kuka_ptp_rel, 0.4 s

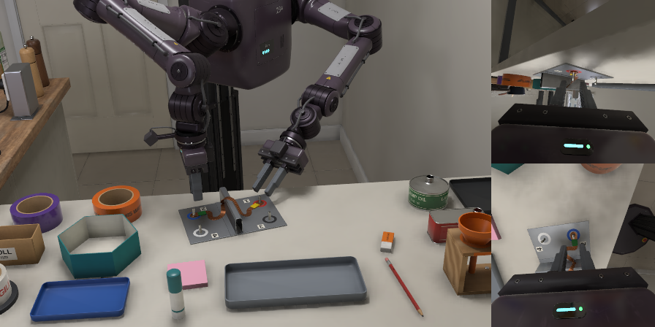R joints 35 125 -56 123 -61 15 52, 252 -511 66, 1 0 -100, -75 66 0, 24. L joints 81 -14 -112 76 -9 0 -95, 345 -379 38, -5 -86 -50, 100 -6 -1, 26. Torso joints 687. Camera 1049 -1385 723, -53 72 -45, 81 58 -5

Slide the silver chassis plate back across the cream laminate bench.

R: PTP_REL {A1 0.30, A2 -5.43, A3 6.19, A4 -3.04, A5 -6.97, A6 -0.39, A7 26.96}
R: GRIP(43.0)
L: PTP_REL {A1 3.68, A2 7.68, A3 1.42, A4 10.17, A5 -0.88, A6 -1.60, A7 0.80}
